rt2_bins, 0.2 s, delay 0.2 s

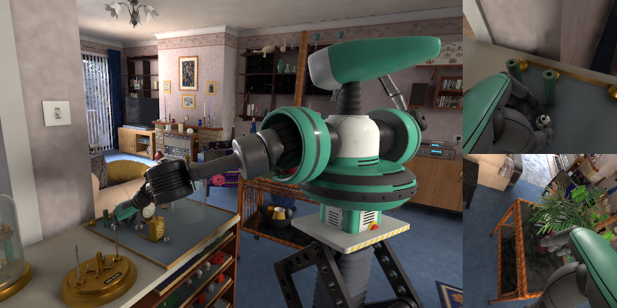R 380 -426 1332, 0 -1 -100, 100 -1 0, 96, tips 15 -12 123, 21 106 124, 4 106 125, -13 107 122, -28 104 102. L 569 535 832, 49 -14 -86, -27 -96 0, 9, tips 15 -30 125, 15 -64 126, 7 -43 74, -10 -40 66, -22 -39 60. Base. Camera -447 641 1332, 85 -48 -22, -48 -87 4

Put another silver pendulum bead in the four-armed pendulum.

0 128 128 128 128 128 128 0 128 128 128 128 128 128 128 128 128 128 128 128 128 128 128 128 128 128 128 128 128 255 129 121 125 130 135 126 128 128 125 128 128 126 129 128 126 128 128 128
